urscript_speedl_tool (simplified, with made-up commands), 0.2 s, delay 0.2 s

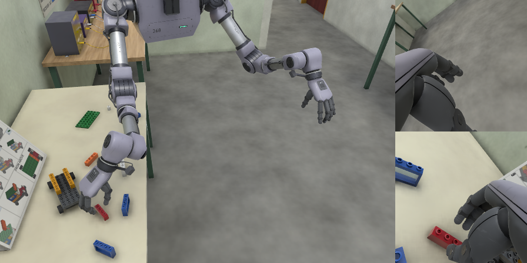R -325 800 615, -4 100 -3, -73 -5 -68, 32, tips 15 24 124, 23 70 125, 5 70 125, -11 40 66, -27 38 60. L 473 712 1016, 0 100 0, -40 0 92, 96, tips 15 12 123, 26 -105 124, 5 -106 125, -16 -106 122, -40 -102 103. Base. Camera 846, 0 62 78, 100 0 0

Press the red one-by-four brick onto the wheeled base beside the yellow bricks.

right: speedl(in_tool([0.002, -0.005, 0.061, 0.00, 0.00, 0.00]), a=5)
right: rq_move(181)
right: set_thumb([0.000, 0.016, 0.000])
right: set_index([0.002, -0.013, 0.000])
right: set_middle([0.000, -0.018, 0.000])
right: set_ring([0.000, 0.000, 0.000])
right: set_little([0.000, 0.000, 0.000])
left: speedl(in_tool([0.000, 0.000, 0.000, 0.00, 0.00, 0.00]), a=5)
left: rq_move(0)
left: set_thumb([0.000, 0.000, 0.000])
left: set_index([0.000, 0.000, 0.000])
left: set_middle([0.000, 0.000, 0.000])
left: set_ring([0.000, 0.000, 0.000])
left: set_little([0.000, 0.000, 0.000])
set_base([0.000, 0.000, 0.00])
